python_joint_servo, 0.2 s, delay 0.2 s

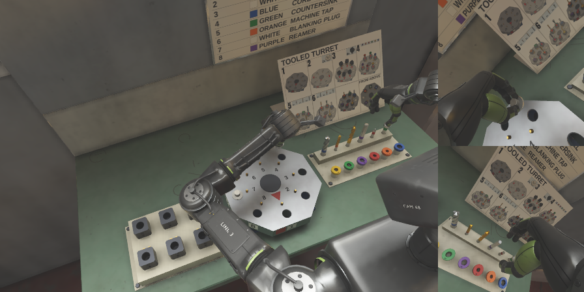R joints 80 77 -63 126 -109 80 -132, 432 -308 200, 0 0 -100, 100 0 0, 48, tips 15 15 124, 24 78 125, 6 78 125, -10 40 66, -22 39 59. L joints 77 21 -73 100 48 -84 58, 525 -2 133, 1 0 -100, -96 27 -1, 9, tips 15 -34 124, 24 -58 125, 6 -57 125, -10 -41 56, -22 -42 51. Torso joints 467. Base. Camera -42 339 929, 61 -15 -78, -34 -93 -10
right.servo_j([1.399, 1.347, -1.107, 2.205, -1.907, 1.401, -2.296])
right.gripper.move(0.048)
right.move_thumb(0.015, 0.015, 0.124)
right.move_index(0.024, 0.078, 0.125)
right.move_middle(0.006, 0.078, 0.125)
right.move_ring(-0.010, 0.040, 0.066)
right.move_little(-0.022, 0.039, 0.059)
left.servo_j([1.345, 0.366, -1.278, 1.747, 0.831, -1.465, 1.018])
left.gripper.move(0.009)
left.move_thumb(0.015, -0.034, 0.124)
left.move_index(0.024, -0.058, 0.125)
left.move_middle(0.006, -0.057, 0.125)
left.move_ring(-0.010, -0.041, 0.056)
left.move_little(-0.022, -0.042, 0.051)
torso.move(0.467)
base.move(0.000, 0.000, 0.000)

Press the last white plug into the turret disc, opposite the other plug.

right.servo_j([1.398, 1.346, -1.108, 2.205, -1.909, 1.400, -2.295])
right.move_little(-0.021, 0.039, 0.059)
left.servo_j([1.334, 0.311, -1.306, 2.011, 0.804, -1.667, 1.262])
left.gripper.move(0.000)
left.move_thumb(0.016, -0.050, 0.119)
left.move_index(0.023, -0.051, 0.123)
left.move_middle(0.006, -0.049, 0.121)
left.move_ring(-0.010, -0.043, 0.056)
left.move_little(-0.021, -0.042, 0.051)
